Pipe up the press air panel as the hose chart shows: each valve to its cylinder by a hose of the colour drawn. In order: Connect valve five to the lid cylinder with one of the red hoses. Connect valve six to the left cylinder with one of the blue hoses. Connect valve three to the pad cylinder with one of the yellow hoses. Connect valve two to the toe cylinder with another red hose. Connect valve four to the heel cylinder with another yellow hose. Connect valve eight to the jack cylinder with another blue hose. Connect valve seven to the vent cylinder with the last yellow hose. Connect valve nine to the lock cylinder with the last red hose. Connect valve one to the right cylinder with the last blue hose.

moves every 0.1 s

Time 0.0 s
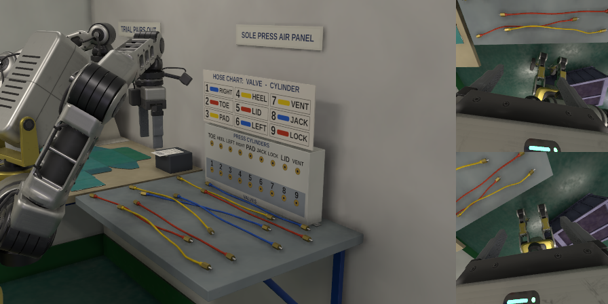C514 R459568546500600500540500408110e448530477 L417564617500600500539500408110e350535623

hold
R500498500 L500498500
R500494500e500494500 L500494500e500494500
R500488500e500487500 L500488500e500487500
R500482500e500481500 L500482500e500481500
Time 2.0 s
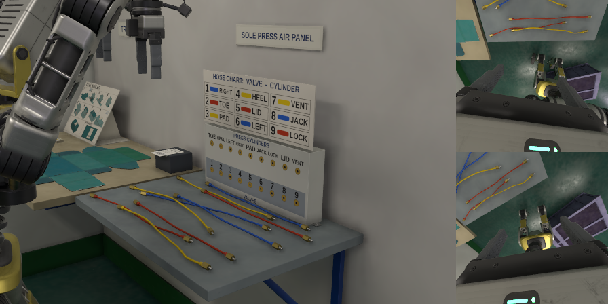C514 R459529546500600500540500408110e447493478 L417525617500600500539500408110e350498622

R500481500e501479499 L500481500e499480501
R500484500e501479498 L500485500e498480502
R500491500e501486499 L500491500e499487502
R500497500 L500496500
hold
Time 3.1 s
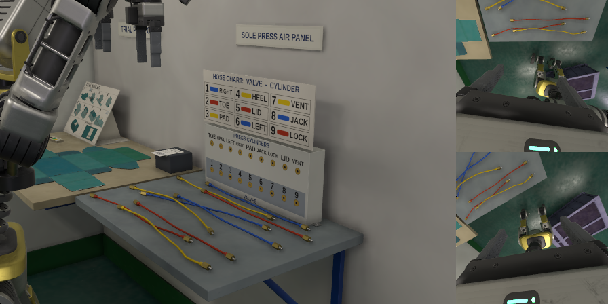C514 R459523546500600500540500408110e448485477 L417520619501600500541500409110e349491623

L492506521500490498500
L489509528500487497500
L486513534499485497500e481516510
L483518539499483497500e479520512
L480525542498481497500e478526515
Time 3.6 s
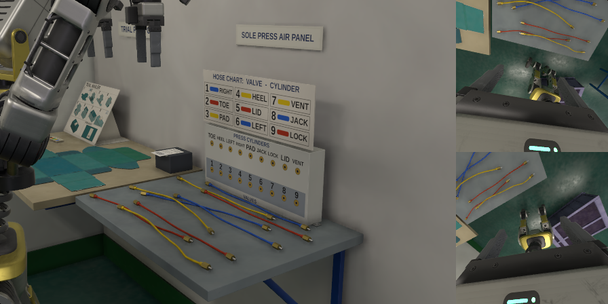C514 R459523546500600500540500408110e448485477 L410527636506600499564495423110e341499629

L480532542498480498500
L481539541497480498500
L484546538496480499500
L489553533496481501500e489543520
L495558526496484502500e495545520
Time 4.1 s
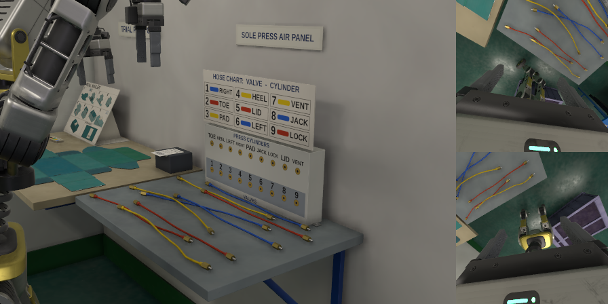C514 R459523547500600500540500408110e448485477 L402551656509599495587490451110e332519639

L502561519496487502500e501547520
L510561511497490503500e507547519
L517560503498492504500e514544518
L523557496500495504500e519542517
L529551490501498503500
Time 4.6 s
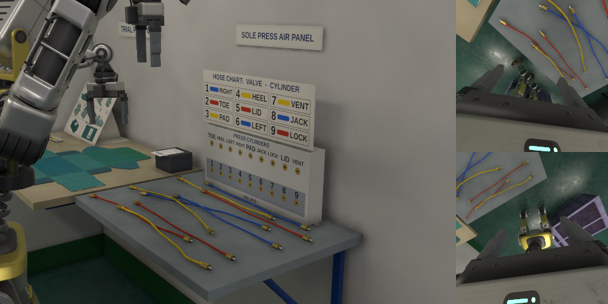C514 R459523547500600500540500408110e448485477 L410583658504600492593493465110e337543649

L532544485503500502500e529535513
Re500500500 L534539482504502502500e531528510
L534531480505503501500e532521508
L533524479506504500500e531517506
L529520480506504499500e528513504
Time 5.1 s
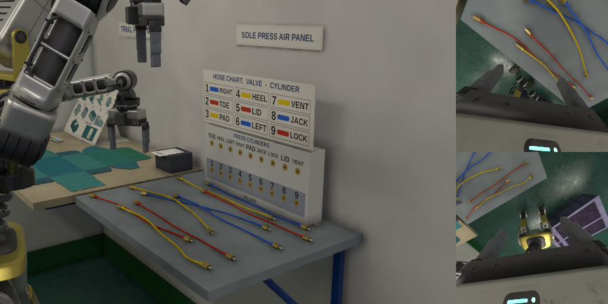C514 R459523546500600500540500408110e448485477 L428601648502600500592498461110e354557654

L526515482506504499500e527511502
L522511484506504499500e524508501
L518508486504504499500e518503501
L512505490503503499500e511501501
L507502495502501499500
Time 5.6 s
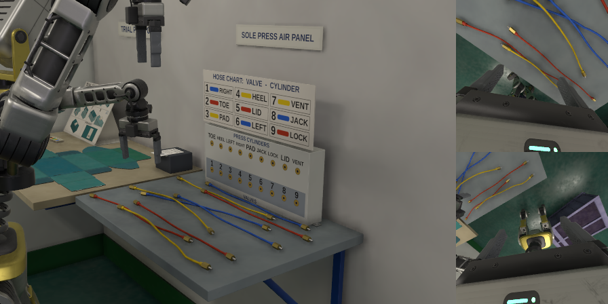C514 R459523546500600500539500408110e448485477 L437605641504600509589500455110e365561654

L503501498
hold
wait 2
B501500504
B502500512
B503500522
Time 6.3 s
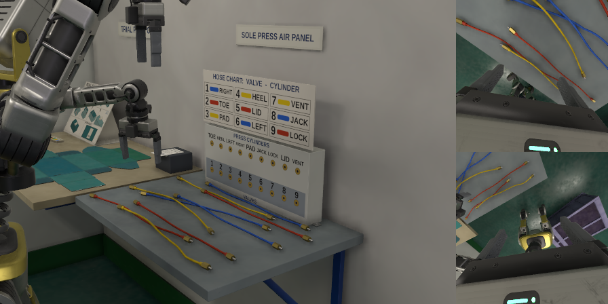C514 R459523548500600500541500409110e449485478 L436605641504600509590500457110e365561654

B504500531
L499500500 B505500541
R500500501 B507500550
L499500501 B508501558
B509501564
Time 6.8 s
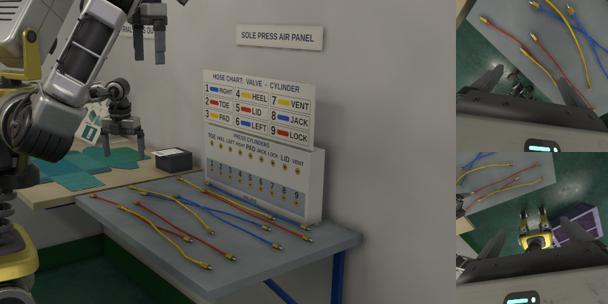C514 R457523562500600500555500416110e458485492 L419605651503599510596500471110e347561652

B509501570
B510500575
B511500579
B511501582
L499501500 B511501583
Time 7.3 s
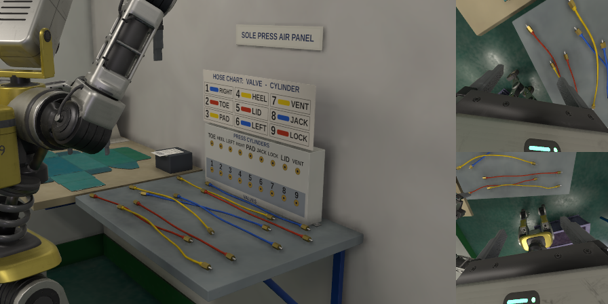C514 R448523586500600500576500435110e468485519 L387605661500600510600500499110e317561641

B511501582
B511501581
R500500500 B511501579
B510501575
B509501570
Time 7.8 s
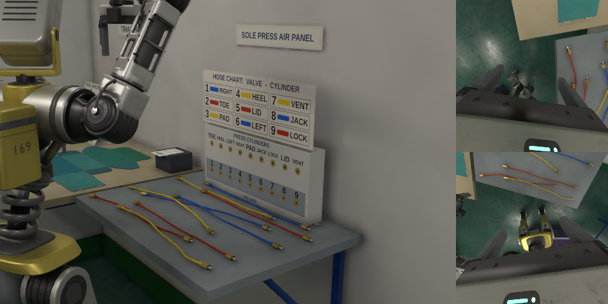C514 R432523607500600500592500460110e471485549 L351606661497600509596500528110e290561622

B509500564
L501499500 B508500557
R501500500 B507500549
B505500540
L500500500 B504500531
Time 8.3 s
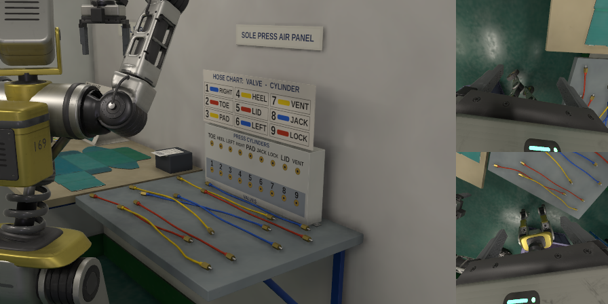C514 R418523619500600500598500479110e468485569 L328605655495600509588500547110e276561604

R501500499 B503500522
B502500512
R501500500 L501500501 B501500501
B504500488
L501500500 B509500476
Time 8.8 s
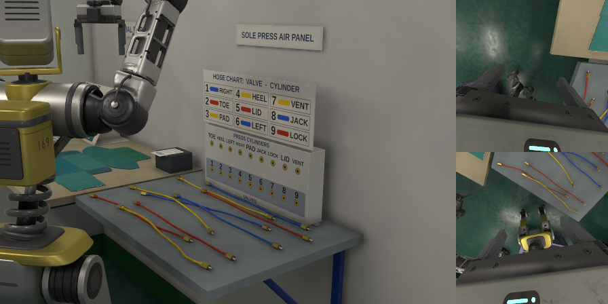C514 R416523620500600500598500482110e467485573 L325605654495600509587500550110e275561603

B515500464
L502501501500501500500 B520499453
R501500500 B524499443
R502500500 L502500501 B527499434
B529498428
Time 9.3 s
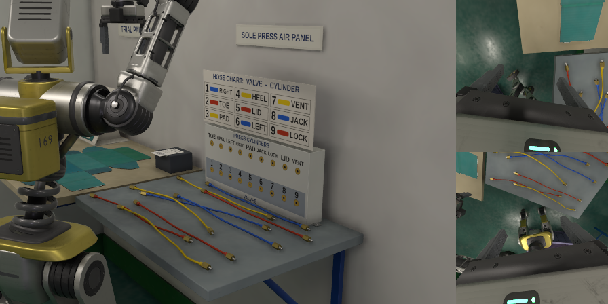C514 R433523624500600500593500464110e475485568 L351605674497599510595500532110e291561633

B530498424
B531498422
B532498421
B531497423
B529497428
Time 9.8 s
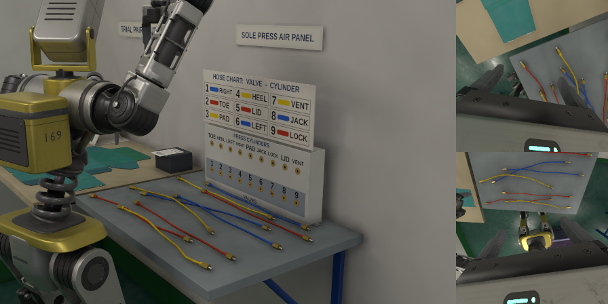C514 R460523624500600500580500439110e485485558 L396606696500600510600500504110e327561673

B527498434
B524499442
B519499451
L499500500 B515500462
B510500474
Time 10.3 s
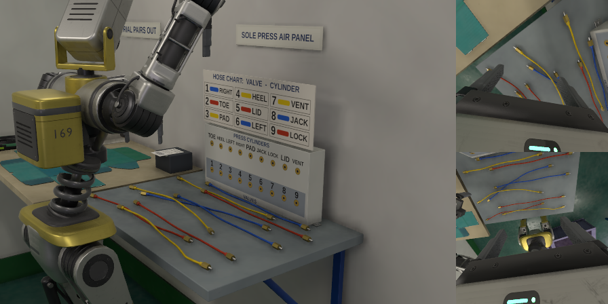C514 R480523619500600500566500425110e490485549 L431606702501600510599500484110e358561694

L498500500 B505500487
R498500501 L498500500
hold
hold
hold
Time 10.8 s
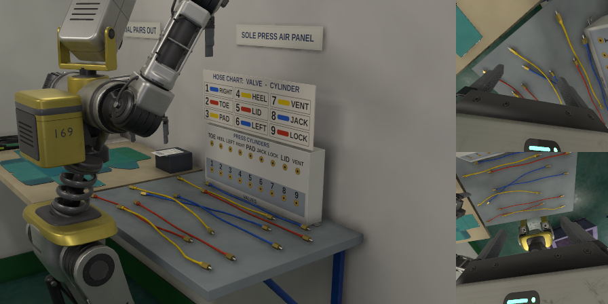C514 R481523618500600500564500423110e490485549 L434605702502599510598500482110e361561695

hold
hold
R501500499
R506500493503502499500 L502498500501498500500
R513502485505505497500 L505497501502496500500
R521508476507508495500 L509499500504495500500
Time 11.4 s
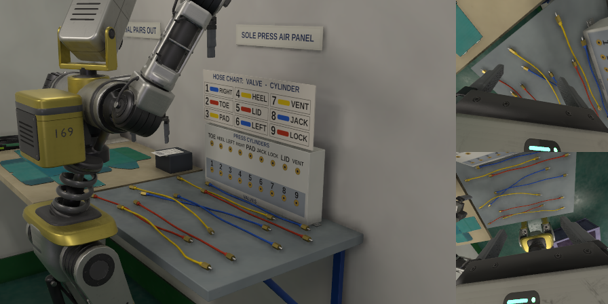C514 R484524615502600504561502421110e491485544 L435605703502599511599500484110e362561696

R527516472509509494500e522515457 L511504500504494501500
R531523470509510494500e531526456 L512509500505493501500
R534529470509512493500e533533459 L514512500505492501500
R534533472508513493500e527533461 L515515500505492501500
R534535475507513493460e522534467 L516516499505492501460
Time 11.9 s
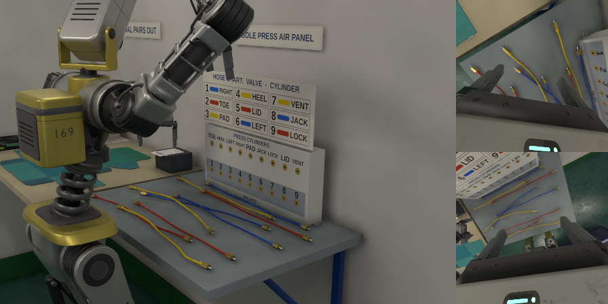C514 R500536600516597518545509411110e505499521 L442610702498598520600502498110e371565697

R533538479505514493460e517532473 L517517498505492502460
R533541482504516493460e512527478 L518517498505492502460
R532543486503517494460e509522484 L518518498506492501460
R531544490502517494471e508518492 L517518498506491501468
R530546494501517494500e508513501 L518517498505491502500
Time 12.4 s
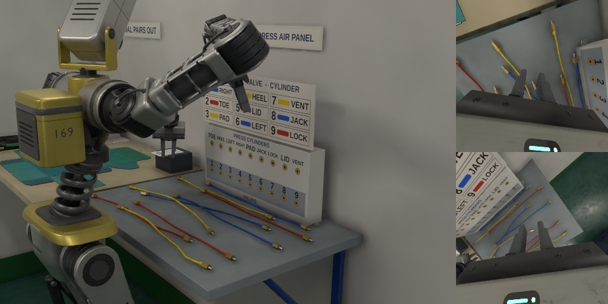C514 R517559591533593517519512402024e511513510 L451619701492595529599505514024e384571696

R530547497500518495500 L519516498505492502500
R528547499499519496500 L518516497505492501500
R527547502498519496500e516513524 L517515497506492501500
R526546504498519496500e517515529 L517513498506492501500e525504494
R525546506498519496500e518521532 L518512498505492501500e526499495
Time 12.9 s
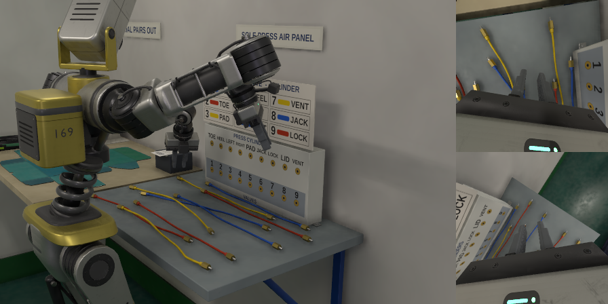C514 R532584591544590502486509401024e519519520 L460627700484592536596505529024e398576693

R523546507497518497500 L518511498505492501500e526500493
R522546507497518497500 L517511498505492501500e525503491
R522545508497519497500e511524537 L516511499505491501500e525501491
R522546508497519497500e510533535 L515510499505491501500e526497491
R522546508496519498500 L516509499506492501500
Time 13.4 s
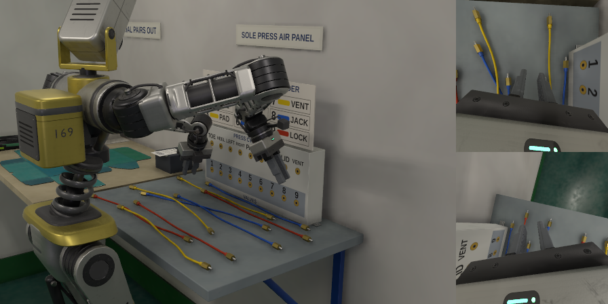C514 R544609594545587481453505412024e526532539 L469633699476588541589504544024e412576688

R521545508496518498500 L516509500506492501500
R521546508496518498500 L515510500505491502500
R521546507496518497500 L514510500505491502500
R519543506496516497500 L513511501505492501500
R515537506497513498500 L511511501504494501500
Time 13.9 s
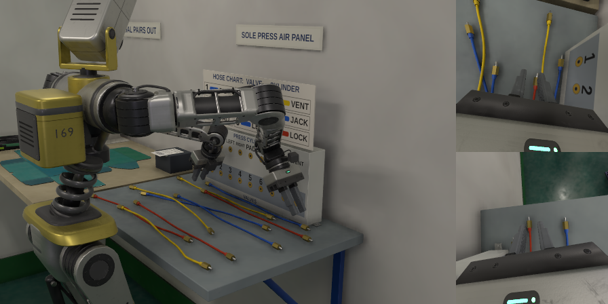C514 R555633598539582459427501432024e525549559 L477638699466583545581501558024e425577679

R511529505498509499500 L508511501503496501500
R507520503499506499500 L506511501502497500500
R504511502499503499500 L503507501
R501504501 L501503501
R500501500500500500500 L500501501500500500500
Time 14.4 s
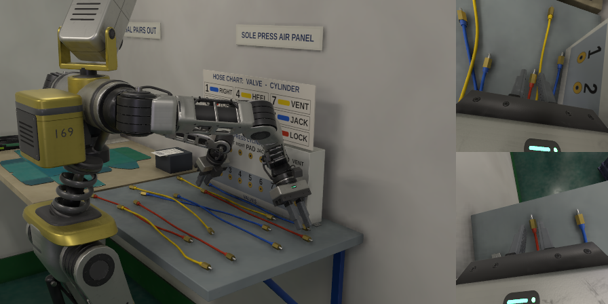C514 R558643599536581453420500440024e522559567 L480643699464581546578500562024e430579674

hold
hold
hold
R502509498 L492502506500501500500
R504518496500499500500 L485506512
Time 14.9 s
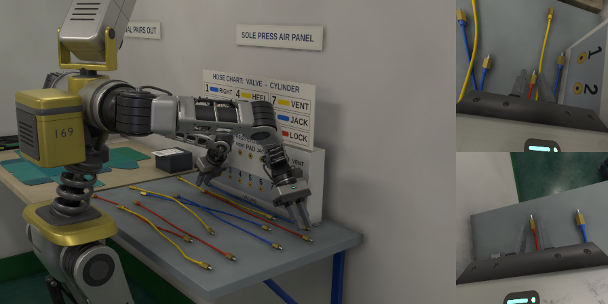C514 R559644599536581453420500440024e522559567 L479643700464581546579500562024e429579675

R503521495 L481512516500501500500
R503516496 L482516514
R502509498 L486516510
L493514506
L498508503
